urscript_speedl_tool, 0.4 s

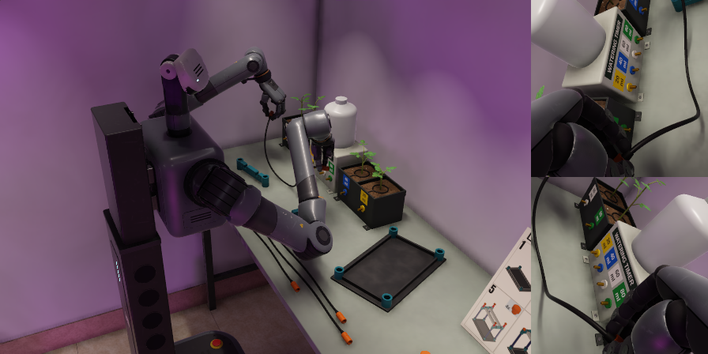R 168 886 1573, 6 100 -2, 27 0 96, 7, tips 16 33 124, 24 56 124, 6 57 125, -13 42 57. L 7 858 1909, -17 96 22, -90 -24 36, 7, tips 17 -38 122, 25 -62 124, 6 -62 124, -13 -42 57. Base. Camera 1060, -1 51 86, 100 1 0

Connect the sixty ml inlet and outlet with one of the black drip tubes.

speedl(in_tool([0.095, 0.115, -0.050, -0.03, -0.04, -0.65]), a=5) # right
rq_move(255) # right
set_thumb([0.000, 0.000, 0.000]) # right
set_index([0.000, 0.000, 0.000]) # right
set_middle([0.000, 0.000, 0.000]) # right
set_ring([0.000, 0.000, 0.000]) # right
speedl(in_tool([-0.021, 0.021, -0.012, -0.15, -0.16, 0.66]), a=5) # left
rq_move(255) # left
set_thumb([0.000, 0.000, 0.000]) # left
set_index([0.000, 0.000, 0.000]) # left
set_middle([0.000, 0.000, 0.000]) # left
set_ring([0.000, 0.000, 0.000]) # left
set_base([0.000, 0.000, 0.000])
